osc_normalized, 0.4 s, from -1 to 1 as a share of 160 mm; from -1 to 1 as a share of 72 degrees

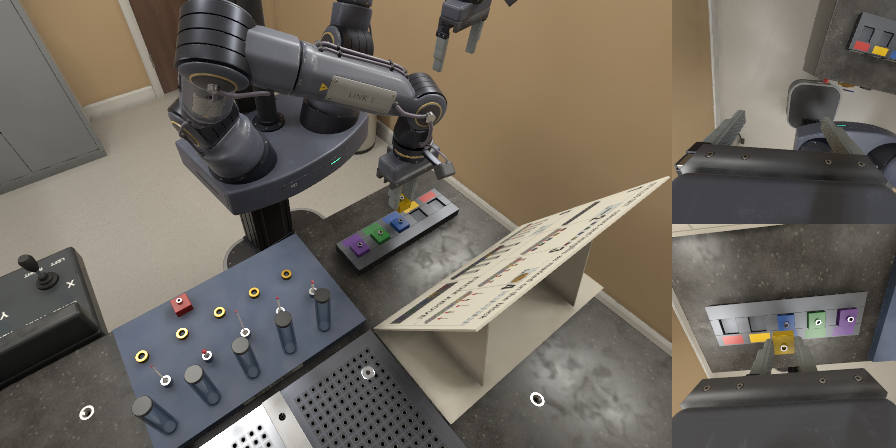R 443 0 93, -1 -1 -100, -12 -99 1, 29. L 311 301 239, 0 0 -100, 0 -100 0, 110. Base. Camera 762 -464 664, -48 43 -77, 67 74 0

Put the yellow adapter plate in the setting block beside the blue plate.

[0.110, 0.259, -0.139, 0.000, 0.000, 0.000, 1.00, 0.001, 0.003, -0.001, 0.000, 0.000, 0.000, -1.00, 0.000, 0.000, 0.000]
